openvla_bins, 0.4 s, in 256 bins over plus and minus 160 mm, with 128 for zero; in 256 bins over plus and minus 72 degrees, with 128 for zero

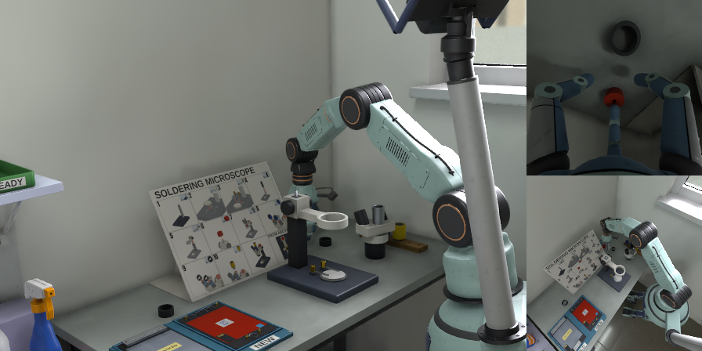R 120 167 1976, 3 97 24, -72 19 -67, 63, tips 0 -41 146, 35 20 147, -32 19 147. Base. Camera 673, -4 -97 -24

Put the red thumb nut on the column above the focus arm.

109 121 131 128 128 128 115 128 128 128 128 128 128 126 128 128 128 128 128
